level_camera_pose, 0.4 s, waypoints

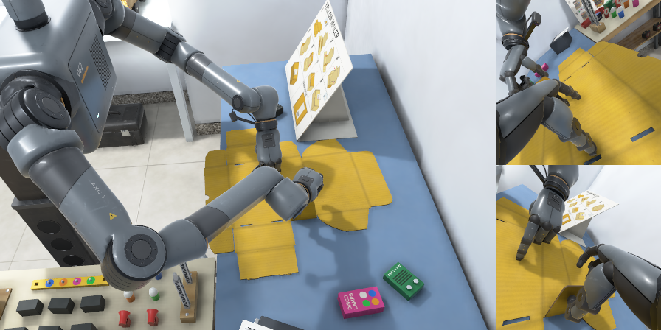R 83 874 706, 11 97 23, 44 -25 86, 38, tips 17 9 114, 27 83 116, 6 44 75, -13 40 67. L -18 916 826, 1 100 -2, -13 2 99, 61, tips 16 7 124, 28 -97 126, 6 -45 63, -14 -43 57. Base. Camera 932, -6 72 69, 100 8 0
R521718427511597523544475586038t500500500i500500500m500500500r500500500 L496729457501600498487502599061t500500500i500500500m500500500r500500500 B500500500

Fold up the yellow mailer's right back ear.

R521724435512597523547474584037t501501500 L495732457500600499487501599046t501486503i499514502r500501501
